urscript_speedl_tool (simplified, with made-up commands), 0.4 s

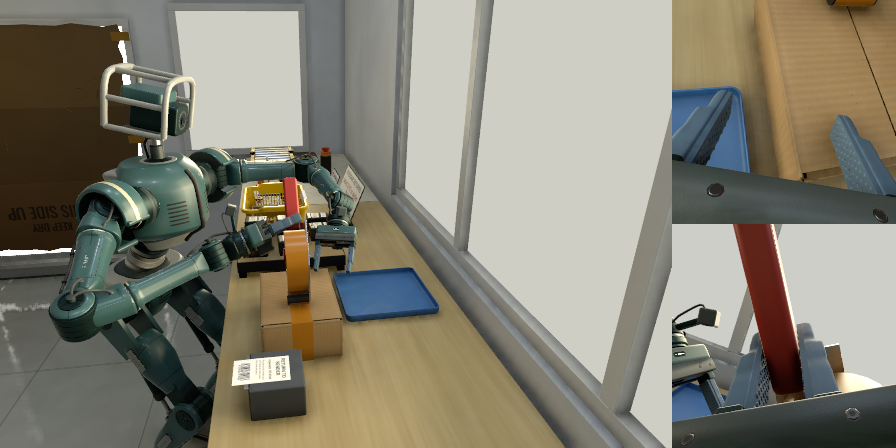R -100 395 1042, 90 -30 33, 13 -53 -84, 22. L -15 567 1125, -12 63 -77, -99 1 17, 78. Base. Camera 690, 0 36 93, 100 1 0

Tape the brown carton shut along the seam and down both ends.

right: speedl(in_tool([0.041, -0.114, 0.016, 0.09, 0.00, -0.26]), a=5)
right: rq_move(255)
left: speedl(in_tool([-0.030, -0.002, 0.023, 0.00, 0.00, 0.00]), a=5)
left: rq_move(73)
set_base([0.000, 0.000, 0.000])
